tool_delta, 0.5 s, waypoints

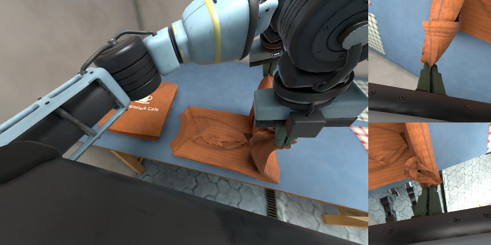R 206 228 119, 36 93 -10, 90 -37 -23, 2. L 271 227 364, 43 85 31, -90 38 23, 3. Base. Head 14 54. Camera 1252, 0 81 58, 100 0 0

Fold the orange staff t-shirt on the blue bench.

R499521461495500500498 L484479465504499498501 B500500500 E500499
